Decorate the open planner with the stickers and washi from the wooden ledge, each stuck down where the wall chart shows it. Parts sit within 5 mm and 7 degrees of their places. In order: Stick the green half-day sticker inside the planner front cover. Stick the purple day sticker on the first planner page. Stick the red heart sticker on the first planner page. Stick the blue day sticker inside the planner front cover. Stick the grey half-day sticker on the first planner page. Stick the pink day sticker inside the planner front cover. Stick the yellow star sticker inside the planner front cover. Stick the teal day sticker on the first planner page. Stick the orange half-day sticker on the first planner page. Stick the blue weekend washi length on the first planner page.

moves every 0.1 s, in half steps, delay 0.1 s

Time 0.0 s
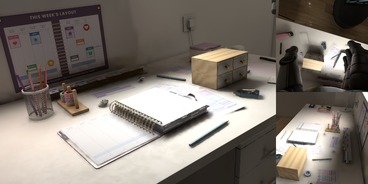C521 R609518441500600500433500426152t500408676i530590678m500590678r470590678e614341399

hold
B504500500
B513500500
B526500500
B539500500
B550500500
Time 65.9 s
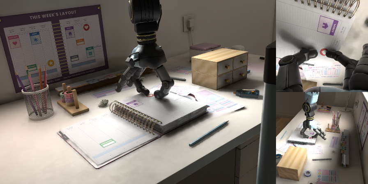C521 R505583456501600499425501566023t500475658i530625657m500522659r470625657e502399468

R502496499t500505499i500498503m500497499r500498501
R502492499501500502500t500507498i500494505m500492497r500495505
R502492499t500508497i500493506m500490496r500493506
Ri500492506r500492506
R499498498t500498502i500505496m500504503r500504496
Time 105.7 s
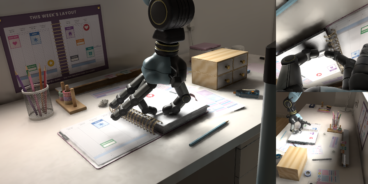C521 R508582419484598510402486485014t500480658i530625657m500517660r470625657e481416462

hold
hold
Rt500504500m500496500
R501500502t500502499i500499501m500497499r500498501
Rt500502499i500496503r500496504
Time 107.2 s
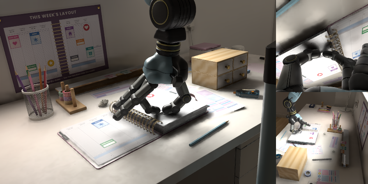C521 R509582420486599509402488487003t500484657i530622659m500511659r470618663e481415462

R496502500490520480500i500504496m500502501r500510491
R497500502492516484500i500506495
hold
Rr500505496
Rr500505496
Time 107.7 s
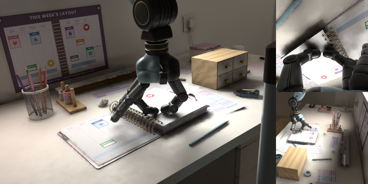C521 R509582420498600504400498499004t500485657i530625657m500512660r470622659e475411459

Rr500503497
R499500498r500501499
Rr500501499
hold
hold
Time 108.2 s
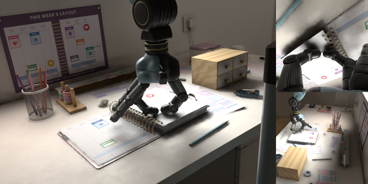C521 R509582420498600504400498499004t500485657i530625657m500513660r470623659e475411458

R500500500499500498500
R500500500500500496500
R499500498501496497500
R498500497500492500500
R500500496500490500500
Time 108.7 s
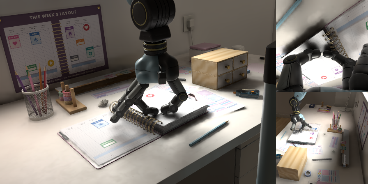C521 R509582420500600504400500497004t500485657i530625657m500512660r470623658e473411457

R501500497500490500500
R499500498500490500500
R499500498500490500500m500502500
Rm500502501
hold
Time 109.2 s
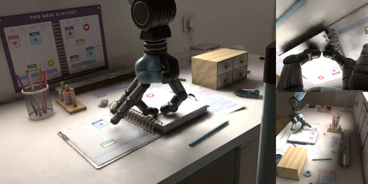C521 R508582419499600503401499488004t500485657i530625657m500512659r470623658e471411456

R499502498
hold
hold
hold
R499504498
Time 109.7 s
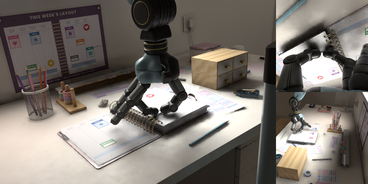C521 R508582419499600503401499488004t500485657i530625657m500512660r470623658e471411456

hold
R498504497
Rm500503502
R498504497
R498502497499500503500
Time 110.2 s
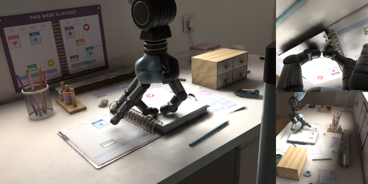C521 R508582419498600503401499488003t500485657i530625657m500512659r470623658e471411456

R500502496498500508500e543506522
R502502499499502513500
R503500501499502513500
R500498500501502509500
Rm500499499
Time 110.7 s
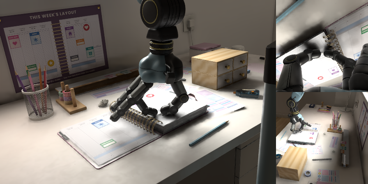C521 R508582419490599502401490490007t500485657i530625657m500515661r470623658e483412462

hold
Rm500498499
hold
hold
hold
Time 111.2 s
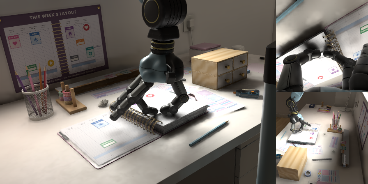C521 R508582419489599503401490490005t500485657i530625657m500513660r470623658e483412463

hold
Rt500497501m500503500
Rt500496501m500504500
R501500502
hold
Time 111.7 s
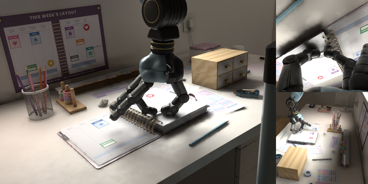C521 R508582419489599503401490490010t500482658i530625657m500516660r470623658e483412463

hold
Rt500499500
hold
R498500501
hold
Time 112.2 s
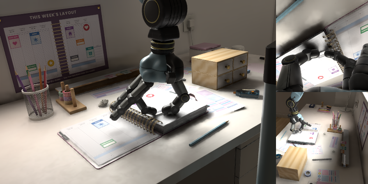C521 R508582419489599503401490490012t500481658i530625657m500517660r470623658e483412463

R498500504499502498500
R500500504500504496500
hold
hold
R500498500
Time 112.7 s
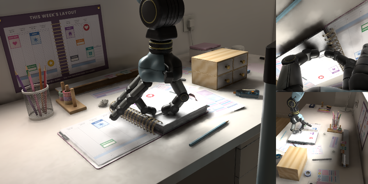C521 R508582420491600503401492492012t500481658i530625657m500517660r470623658e482411462

hold
hold
hold
hold
hold
hold
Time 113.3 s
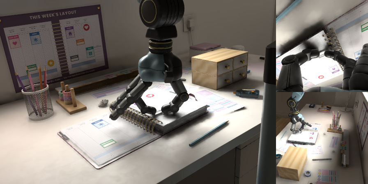C521 R508582420491600503401492492012t500481658i530625657m500517660r470623658e482411462

R499500498499508503500
R498500497500516504500
R500500496499522503500
R498500494500520500500
R501500494500512500500
